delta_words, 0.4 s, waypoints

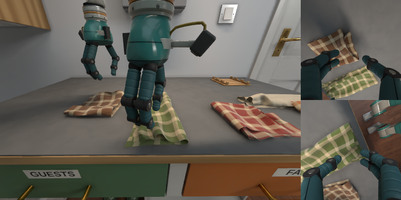R 1 108 181, 0 100 1, -40 0 -92, 42, tips 0 -30 146, 12 29 147, -12 29 147. L -155 72 377, 0 100 1, 48 0 88, 51, tips 0 35 146, 12 -34 147, -12 -34 146. Base. Head 0 25. Camera 344, 0 42 91, 100 0 0

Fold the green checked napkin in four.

R right 7 down 6 ccw 16 close 1t500500500i500500500m500500500 L left 17 up 3 near 4 ccw 14 open 1t500500500i500500500m500500500 B500500500
